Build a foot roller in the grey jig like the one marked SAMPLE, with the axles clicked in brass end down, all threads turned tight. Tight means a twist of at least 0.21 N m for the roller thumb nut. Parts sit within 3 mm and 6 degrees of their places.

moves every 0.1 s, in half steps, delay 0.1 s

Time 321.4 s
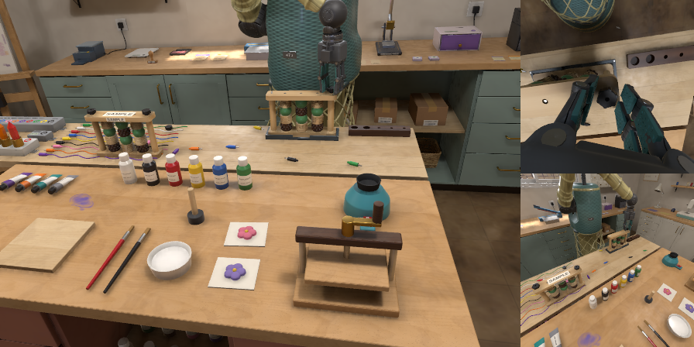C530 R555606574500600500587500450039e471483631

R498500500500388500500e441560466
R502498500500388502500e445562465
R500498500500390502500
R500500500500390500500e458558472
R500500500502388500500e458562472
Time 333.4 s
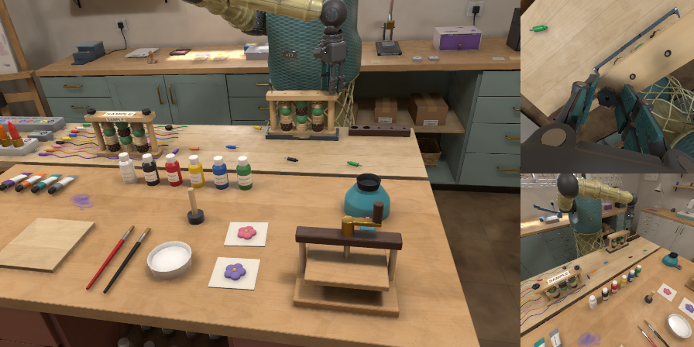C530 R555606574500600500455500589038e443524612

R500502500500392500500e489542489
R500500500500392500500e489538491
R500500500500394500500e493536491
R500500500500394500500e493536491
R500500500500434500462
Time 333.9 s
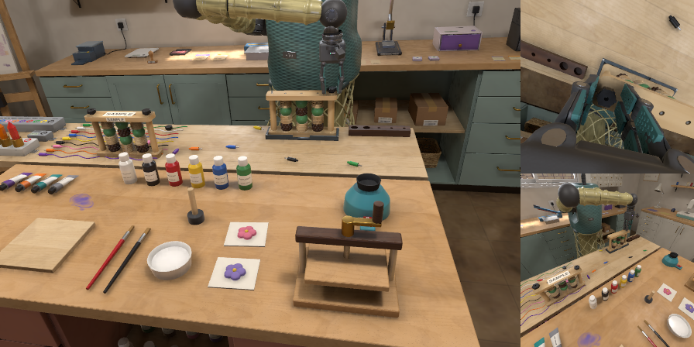C530 R554606574500600500400500501038e440535609

R502500502500518500500e502494500
R502500502500582502500e510472505
R500500502500604502500e509464509
R500500500500606500500e507462511
R500500500500606500500e509460511
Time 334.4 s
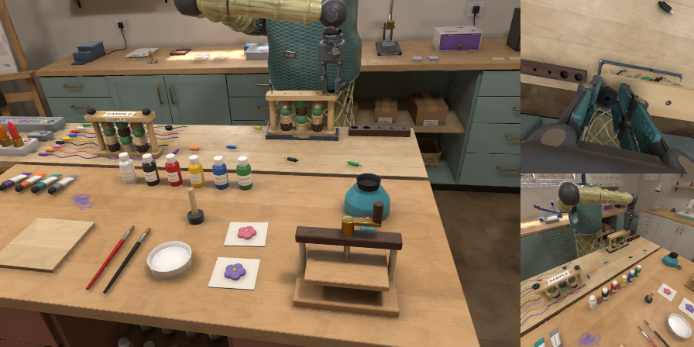C530 R554606574500600500408500539028e441534610

R500500500500606500500e513458511
R500500500500608500500e511456513
R500500500500608500500e515456513
R500500500500606500500e517454514
R500500500500606502500e521454514
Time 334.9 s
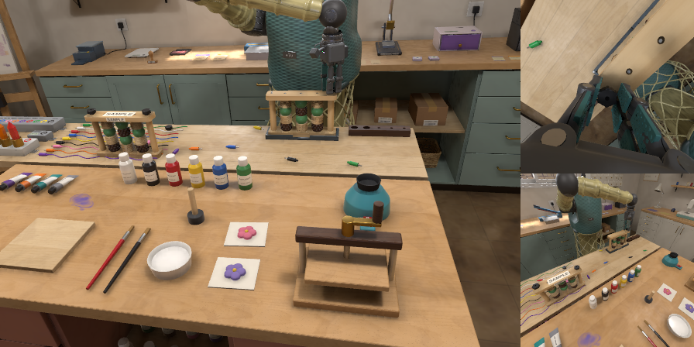C530 R554606574501600500474500597028e444522613

R500500500500606502500
R500500500500606500500e524448518
R500500500500608500500e526450519
R500500500500610500500e530446521
R500500500500612500500e536444524
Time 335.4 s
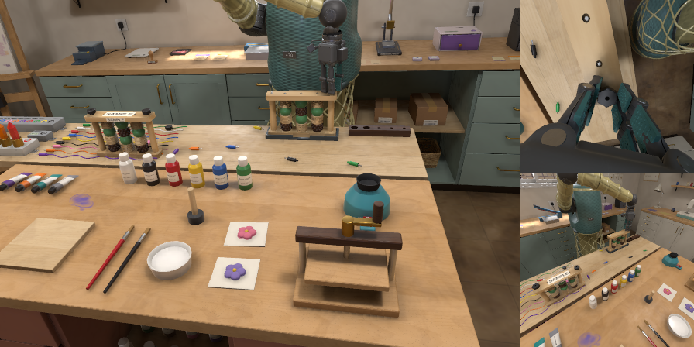C530 R554606574501600500567500574028e450509618

R500500500500612502500e540442526
R500500500500612502500e545442528
R500500500500612500500
R500500500500612502500e555440533
R500500500500612502500
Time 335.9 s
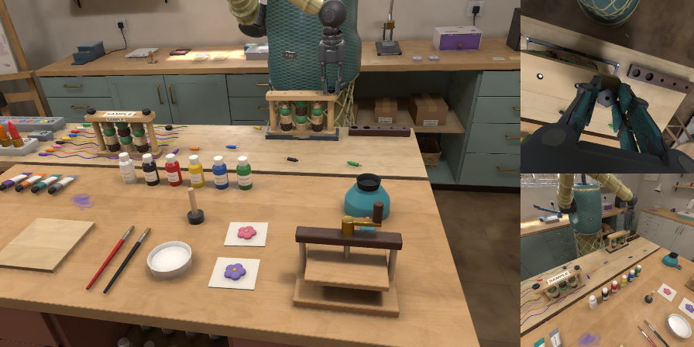C530 R554606574501600500598499479028e460494625

R500500500500612502500e565442536
R500500502500612502500
R500500502500610502500e575448539
R500500500500608502500
R500500500500574502500e556470527
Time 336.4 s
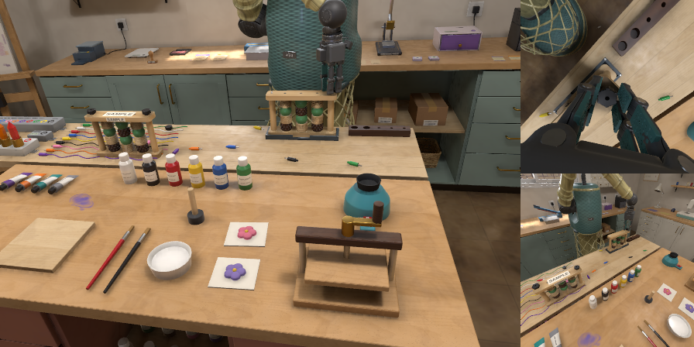C530 R555606574501600500521500402028e478479635

R500500500500530502500
hold
hold
R500500500500500500500
hold
